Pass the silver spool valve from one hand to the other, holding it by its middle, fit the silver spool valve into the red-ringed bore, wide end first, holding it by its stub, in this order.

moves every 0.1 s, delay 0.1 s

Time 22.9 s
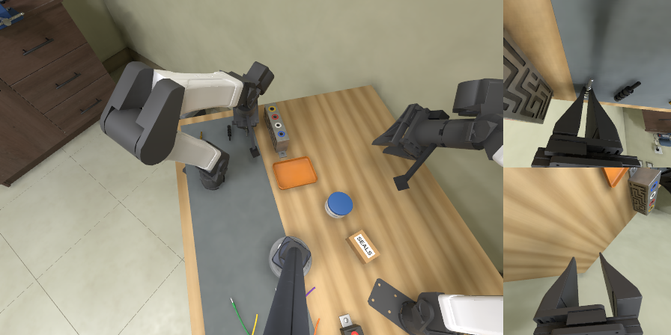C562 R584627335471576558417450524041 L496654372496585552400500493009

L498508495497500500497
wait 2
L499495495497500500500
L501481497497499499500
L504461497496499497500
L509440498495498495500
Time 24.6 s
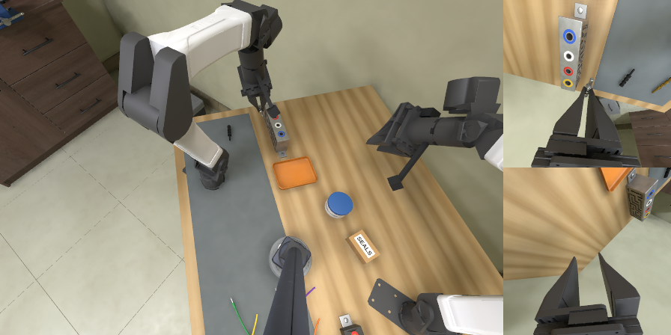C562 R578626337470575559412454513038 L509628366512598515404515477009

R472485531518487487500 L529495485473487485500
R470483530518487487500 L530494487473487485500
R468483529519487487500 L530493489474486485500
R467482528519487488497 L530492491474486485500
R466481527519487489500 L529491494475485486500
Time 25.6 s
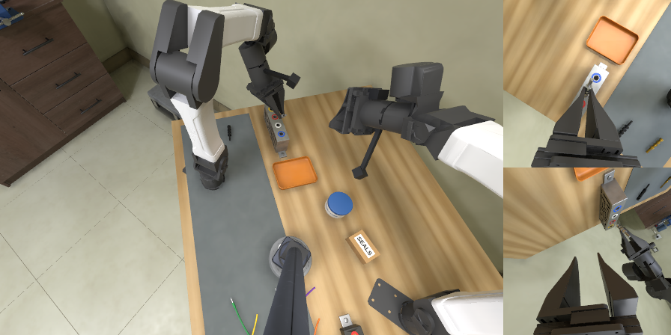C562 R554618347463560571407476473035 L523629361537588471419516444009

R452475523521489491500 L526486508474483487500
R451476522521489492500 L525485509475483487500
R456481523519491494500 L521485510479485489500
R466488523515494495500 L517486509483488490500
R479493522 L513487508487491492500
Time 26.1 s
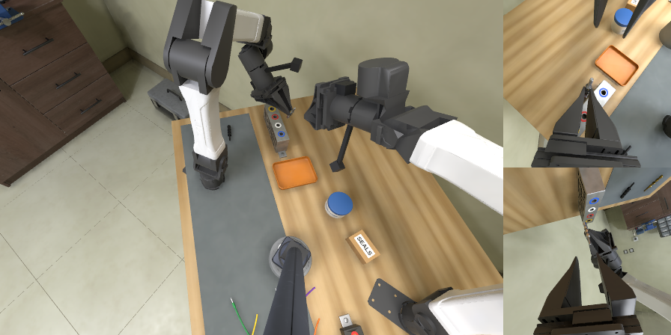C562 R535612351456548576411490455032 L530627363553573457431507428009

R489496520508500498500 L510489507491493494500
R494496517 L508491506
L506492505495496497500
hold
hold
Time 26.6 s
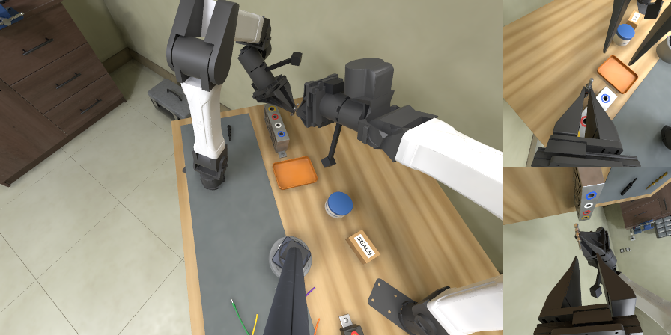C562 R533613354457546577411493454032 L531626363557569455434505425009

hold
hold
hold
R500498517504501499497
R503502525504502499493
R503507533504503499500
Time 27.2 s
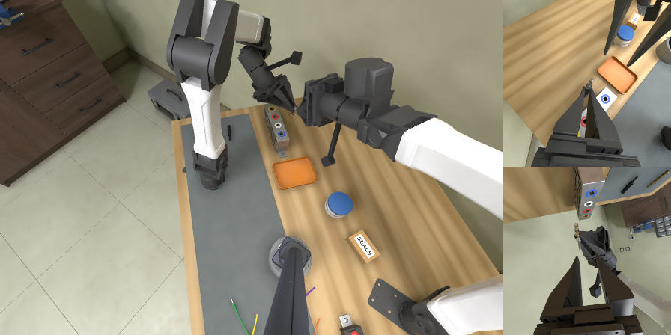C562 R533613355457546578411494454025 L531625363557569455434505425009

R501511536504503498500
R502512535
R501510531505502499497
R501505526
R501500521
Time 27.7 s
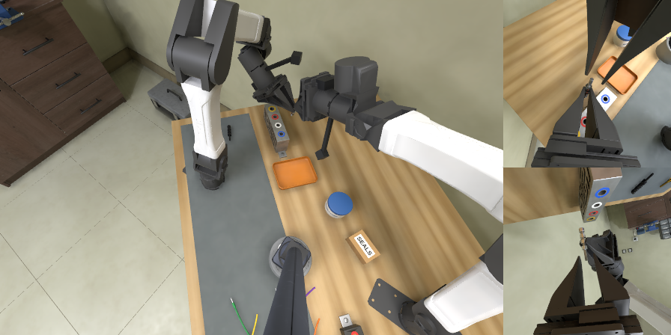C562 R533619363459546579410495456022 L531625363557569455434505425009

R501496518505501500500
hold
hold
hold
hold
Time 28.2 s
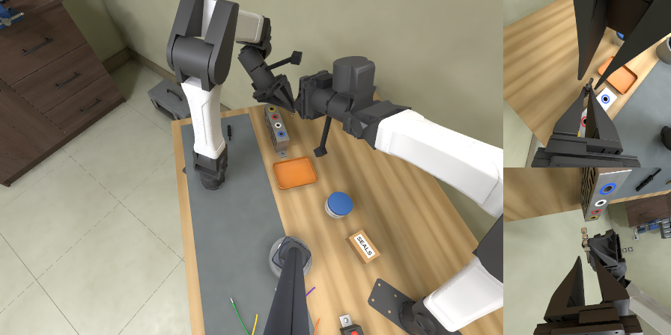C562 R533618365459545579410496456022 L531625363557569455434505425009

hold
R501498510503501499478
hold
hold
L503496503
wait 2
L503496503497498498517
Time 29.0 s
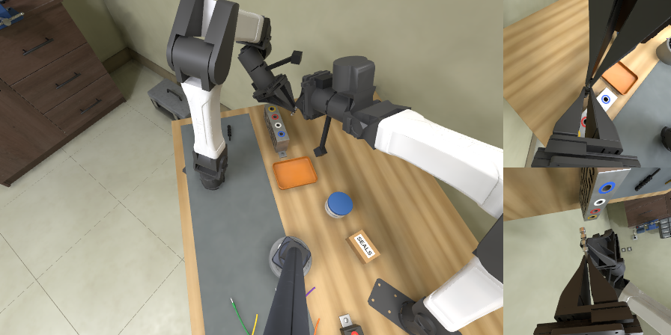C562 R533618365458544579411496455003 L532625364557569455435505424009

hold
hold
hold
L498498506498499499500
L491502512499500500500
R501496508501501499500 L478506516502501500500
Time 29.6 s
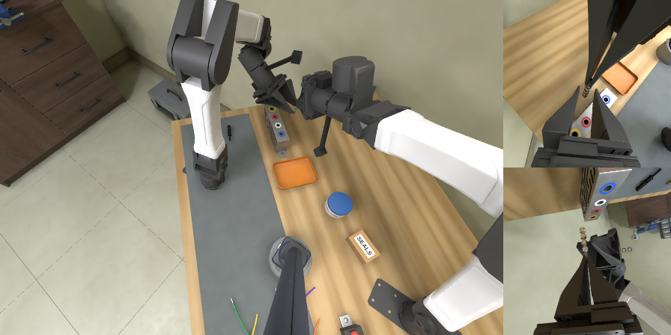C562 R533618366459544580410496456003 L532625364558568455435505424026

R498492506499500497500 L462511516507502500500
R494493503495499495500 L447516510512504500500
R489499500490497491500 L437520500517507500500
R485510497485496487500 L432525487520509501500
R483524493480496483500 L431527477523511501500
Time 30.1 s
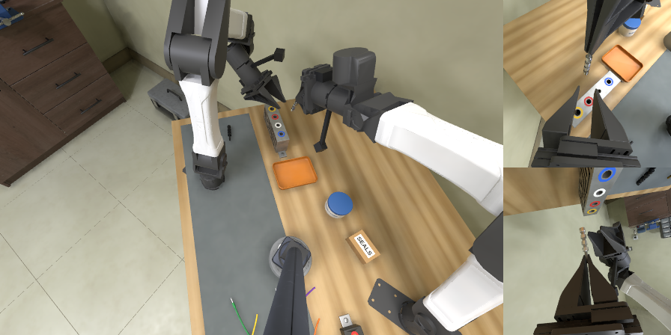C562 R531614367458545579411497455003 L521628370560570461438511423026

R480535490477496482500 L439524476525512501500
R480541490477497483500 L451522480523512502500
R484541491480498486500 L465519486518511502500
R490535492484500490500 L476515491514509502500
R495528493
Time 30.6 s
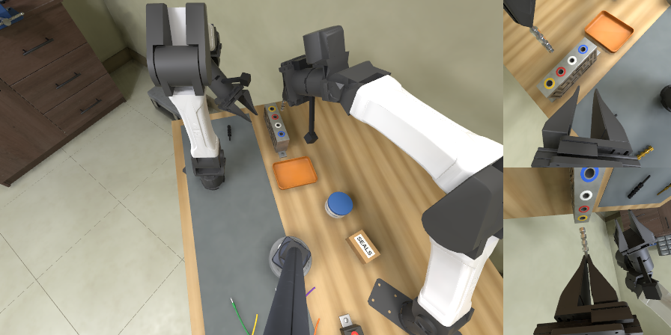C562 R522618369462563568413500451003 L500636363558577473433526430026

R498520495 L490507497
hold
hold
L496503498
hold
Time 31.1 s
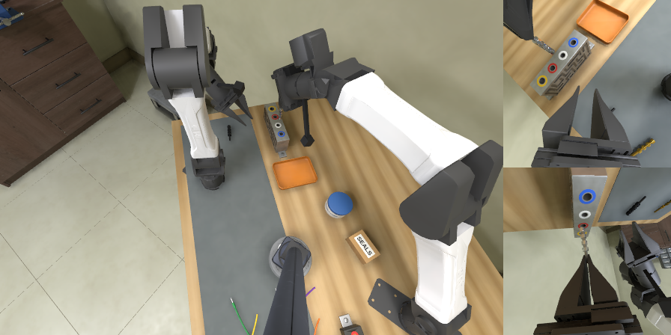C562 R521622368465569563413501451003 L498637362557578474430529435026

hold
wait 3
R493510503
R490514507
R488518510
R488522511
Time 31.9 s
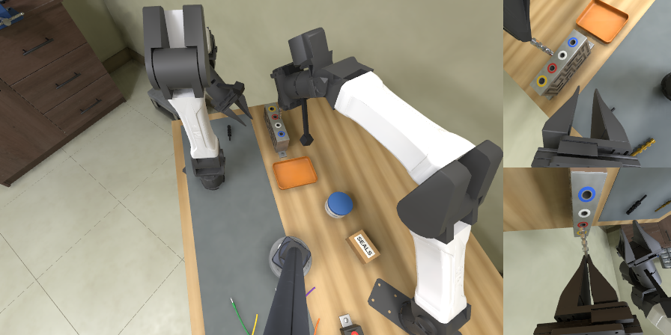C562 R520623369464568564413501451003 L498637362556578474430529435026

R491522508498501499500
R494518505
R496512503
hold
hold
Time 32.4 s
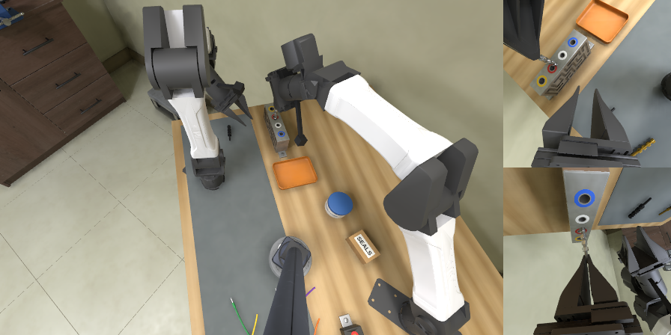C562 R518627371465569563413501451003 L498637362556578474430529435026

hold
hold
R497508501
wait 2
R498508503499503499500
R499508504499504499500
R499508505500505499500
hold
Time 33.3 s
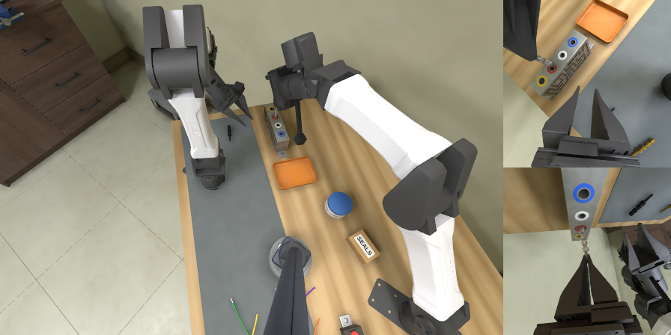C562 R518626372466569564412501452003 L498637362556578474430529435026

R499508502499504499500
hold
hold
hold
hold
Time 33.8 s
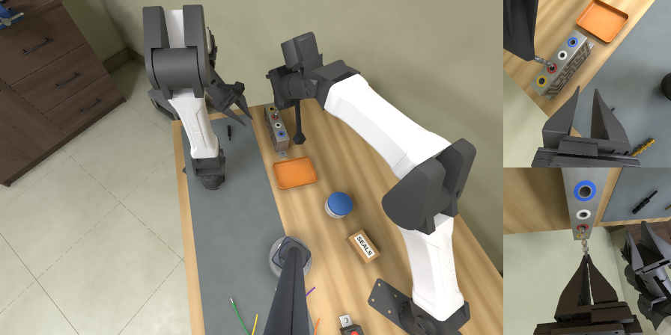C562 R519626372467568565411501454003 L498637362556578474430529435026

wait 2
R496509501
R495510501
R495512501
R495514501498501499500
R495515501
R496517501498501499500
R496516501
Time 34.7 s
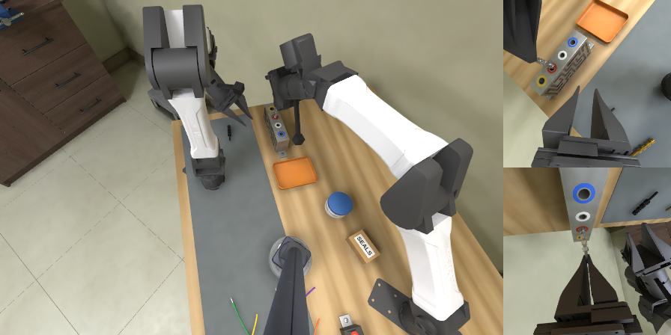C562 R518627372467569565411501454003 L498637362556578474430529435026

R496517502
R495518502
R495519503
R495520503
R495521503
R495521502497501498500
hold
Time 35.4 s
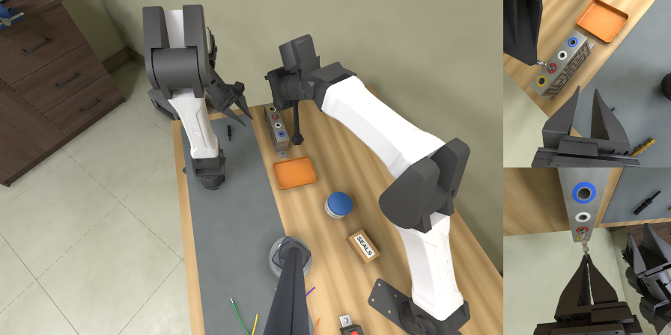C562 R518628373468568565411501455003 L498637362556578474430529435026

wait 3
R495518501498500499500
hold
hold
R499511494505499501508
R503506487510499503500
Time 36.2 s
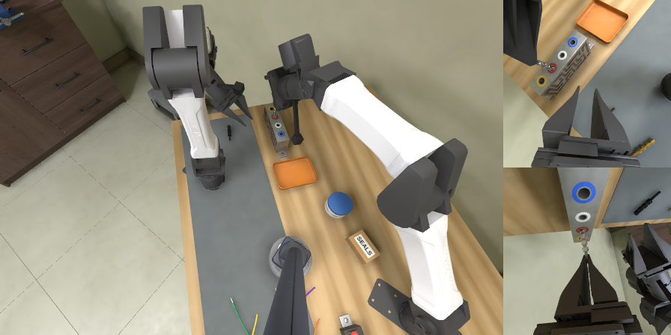C562 R518628373468569565411501455003 L498637362556578474430529435026

R505511483
R505518483505498500500
R503528487499498497500
R504539486493498494500
R505543485
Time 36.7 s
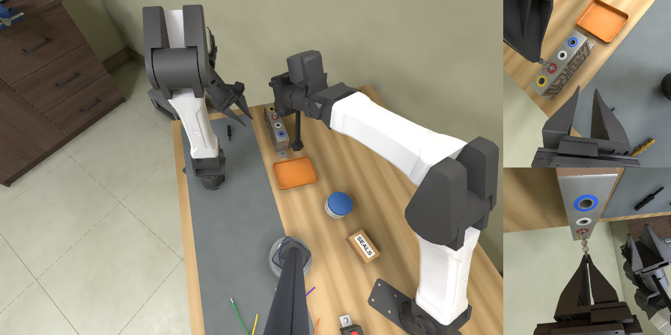C562 R519629372464558573411501455004 L498637362556578474430529435026

R506545484
R506546484
R506544485
R505537489491499494500
R504531493492499495500
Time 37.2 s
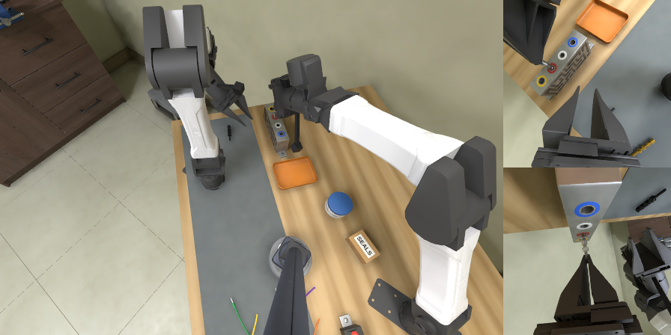C562 R519630373464557573411501455004 L498637362556578474430529435026

R505532494
R505535495491499495500
R507545492489499495500
R509556489488499494500
R509560487487499494500
R509559486
R510553486489499495500
R510548485489499495500
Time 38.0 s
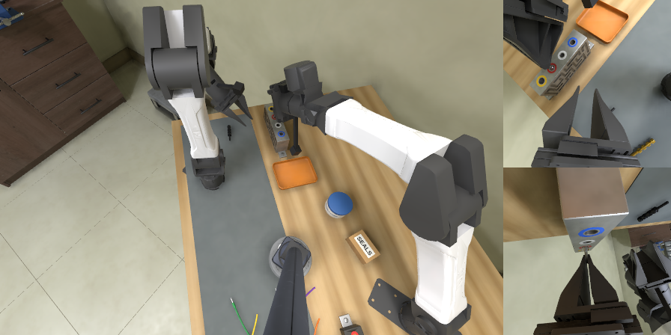C562 R519638373464560572411501455004 L498637362556578474430529435026

R510544484
hold
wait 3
R508534489491499496490
R506526492493499497522
R506525493494499497500
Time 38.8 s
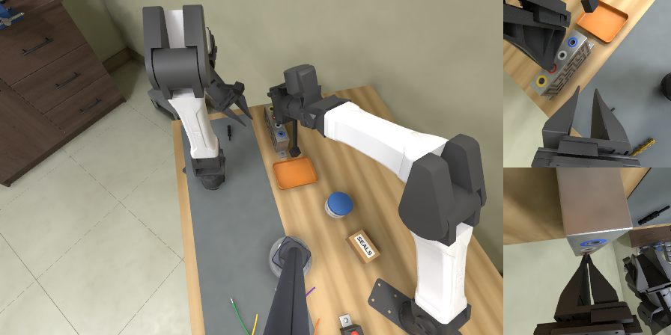C562 R519638373464559572411501455004 L498637362556578474430529435026

hold
hold
R505520495495499498500
R504506496497499499500
R502488496499499500505
R501465492501499501500
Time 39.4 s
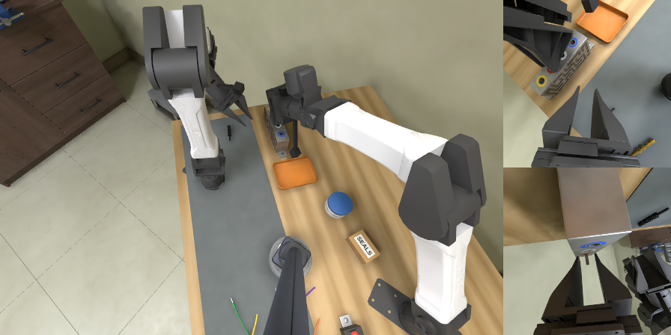C562 R519638373464560572411501455029 L498637362556578474430529435026

R500444487502499502504
R503433478502500501500
R507426473502501502500
R508432473503501502500
R508449474501501501500
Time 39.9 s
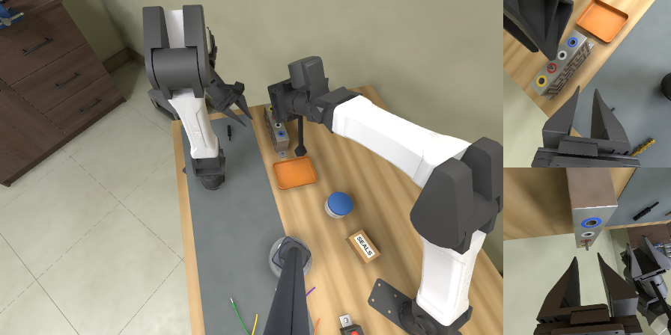C562 R521629368464561571411501454035 L498637362556578474430529435026

R507471478
R507491481497501499503
hold
hold
hold
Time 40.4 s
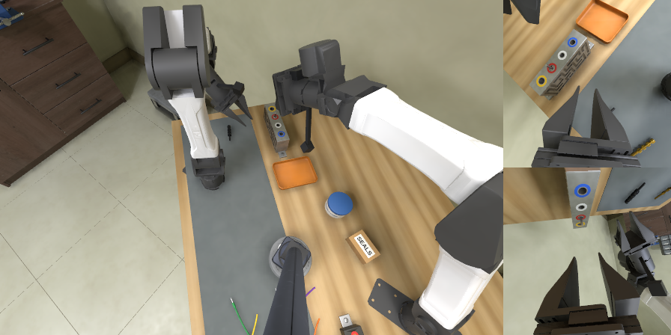C562 R522619364463559572411501454038 L498637362556578474430529435026

hold
hold
hold
hold
hold
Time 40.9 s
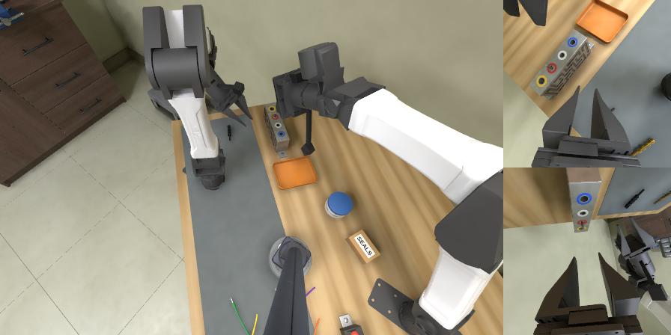C562 R523620363464560571411501454038 L498637362556578474430529435026

hold
hold
hold
hold
hold
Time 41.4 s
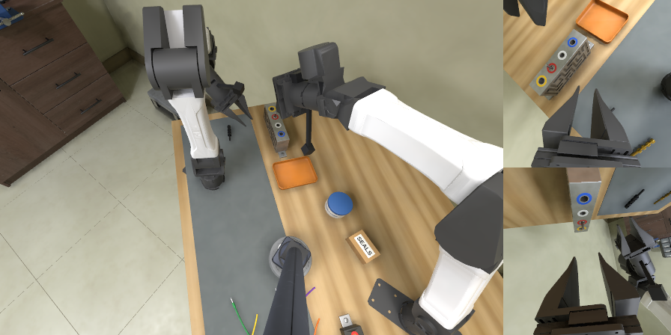C562 R523620363464560571411501454038 L498637362556578474430529435026

done
